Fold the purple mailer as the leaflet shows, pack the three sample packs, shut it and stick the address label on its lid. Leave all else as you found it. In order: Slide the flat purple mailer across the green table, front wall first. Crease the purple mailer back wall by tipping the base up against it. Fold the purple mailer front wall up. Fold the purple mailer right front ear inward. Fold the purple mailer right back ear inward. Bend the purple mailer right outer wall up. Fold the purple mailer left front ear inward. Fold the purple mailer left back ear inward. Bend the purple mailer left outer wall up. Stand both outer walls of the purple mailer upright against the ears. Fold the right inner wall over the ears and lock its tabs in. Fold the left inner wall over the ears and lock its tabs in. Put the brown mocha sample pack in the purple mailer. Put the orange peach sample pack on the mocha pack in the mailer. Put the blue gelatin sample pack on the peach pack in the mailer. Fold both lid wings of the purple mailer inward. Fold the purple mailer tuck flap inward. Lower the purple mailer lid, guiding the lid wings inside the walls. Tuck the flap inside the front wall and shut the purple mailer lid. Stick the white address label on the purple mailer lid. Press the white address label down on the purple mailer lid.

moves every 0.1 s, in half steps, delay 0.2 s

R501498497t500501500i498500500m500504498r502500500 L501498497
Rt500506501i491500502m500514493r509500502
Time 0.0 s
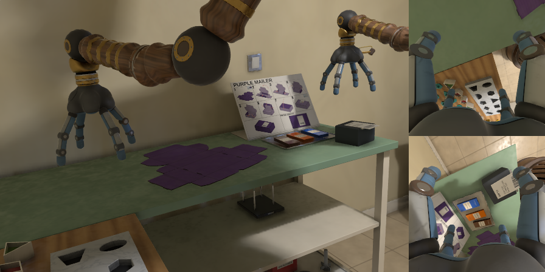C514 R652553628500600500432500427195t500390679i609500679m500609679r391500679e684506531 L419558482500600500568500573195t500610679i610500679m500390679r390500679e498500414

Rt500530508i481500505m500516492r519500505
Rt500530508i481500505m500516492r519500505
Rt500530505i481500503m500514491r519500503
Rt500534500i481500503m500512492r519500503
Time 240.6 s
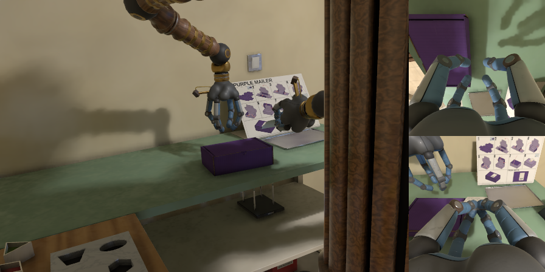C514 R561566561472532590574567499002t500490679i511501679m500512679r489501680e685544501 L514574586500600500412500547047t500534679i533500679m500467679r467500679e459459508

R410506475491500497500t499511494e401546483
R417516475491498497500t499510494e409540477 L502502496
R435524480492498498500 L508504490
R455530486492500498500 L517508482
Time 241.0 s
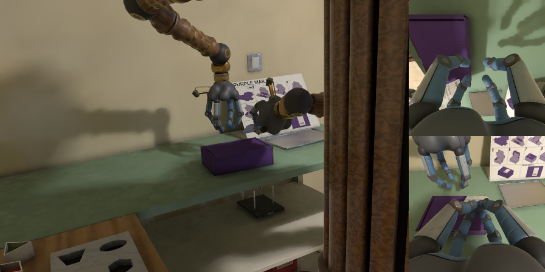C514 R541568556473540588576565494002t500490679i511501679m500512679r489501679e663555498 L513574586500600500412500547047t500534679i533500679m500467679r467500679e459459508

R471534488493500500500 L528512473e508500505
R482534490496498500500 L532518468
R495530492t499508496i490500494m499489494r513500492 L528526473
R502526496t499507496m499490494 L520532480
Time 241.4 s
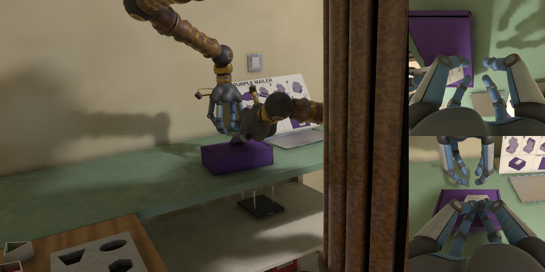C514 R530575552475546585577563489002t500490679i511501679m500512679r489501679e650560494 L517577583500600500412500547047t500534679i533500679m500467679r467500679e459459508

R503518498t499507496 L511534488
R501512497t499507496m499489494r513500493e501504494 L503530493
R501504497 L501520497
Rt499508496m500489494r513499493 L501512497i501501500
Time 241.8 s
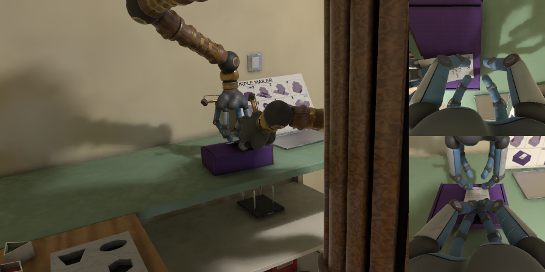C514 R529580551474546585577563490002t500490679i511501679m500512679r489501679e651560493 L521583578500600500412500547047t500534679i533500679m500467679r467500679e460463509

Rt499509495i488499493m500488493r514499491
Rt499510495i486499493m500486492r516499491 L499510498i501500501
Rt499510494i485499492m500484491r517499490
Rt499510494i485499491
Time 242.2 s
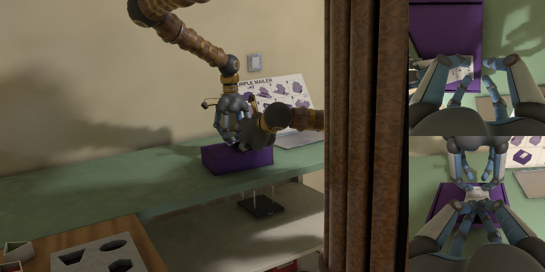C514 R529581551474546585577563490002t500490679i511501679m500512679r489501679e651560493 L521585578500600499412501547046t500534679i533500678m500468678r467500679e461465509

Rt499506496i491500495m500491495r510500494 Li502500502m501498502
Rt500501499i499500499m500499499r502500499
Rt500499500i501500500m500501500r499500500 Lm501497502
Rt500499500i502500500m500502500r498500500
Rt500498500i502500500m500502500r498500500
Rt500498500i502500500m500502500r497500500
Rt500493499i506500499m500507499r492499499 Li503499502m501496502
